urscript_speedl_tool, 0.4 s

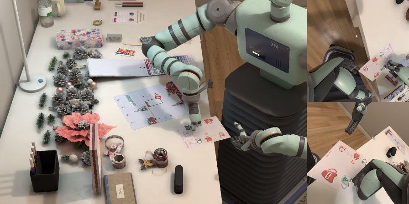R 160 1289 1408, 3 95 31, 9 31 -95, 0, tips 18 37 67, 15 40 104, 5 37 63. L 292 1239 1318, -44 4 90, -2 -100 3, 57, tips 12 -4 104, 18 -74 105, 3 -74 105. Camera 1300, 0 64 77, 100 0 0

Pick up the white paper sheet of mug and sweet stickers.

speedl(in_tool([0.000, 0.000, 0.000, 0.00, 0.00, 0.00]), a=5) # right
rq_move(255) # right
set_thumb([0.000, 0.000, 0.000]) # right
set_index([0.000, 0.000, 0.000]) # right
set_middle([0.000, 0.000, 0.000]) # right
speedl(in_tool([0.000, -0.071, 0.005, 0.00, 0.00, 0.00]), a=5) # left
rq_move(120) # left
set_thumb([0.000, -0.021, 0.001]) # left
set_index([0.001, 0.016, 0.000]) # left
set_middle([0.000, 0.019, 0.001]) # left
